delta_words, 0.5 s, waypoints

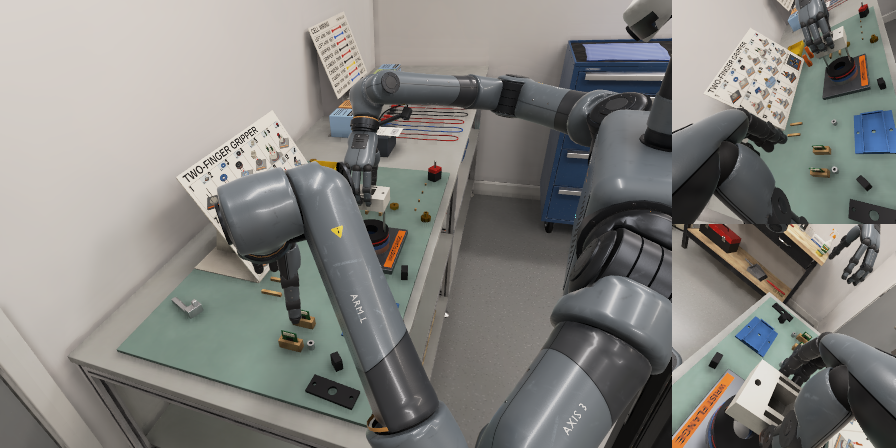R 31 485 851, 2 100 0, -34 0 -94, 53, tips 16 12 124, 27 81 125, 6 82 125, -16 82 121. L -108 407 459, 0 100 1, 27 0 -96, 96, tips 17 11 122, 29 -103 125, 6 -105 124, -18 -105 121. Base. Camera 660, -5 55 83, 100 9 0

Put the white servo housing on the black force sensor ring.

R right 1 down 29 away 1 tipaway 0 close 15t502521497i499488499m500494499r499497500 L right 0t500500500i500498499m500500500r500500500 B500500500
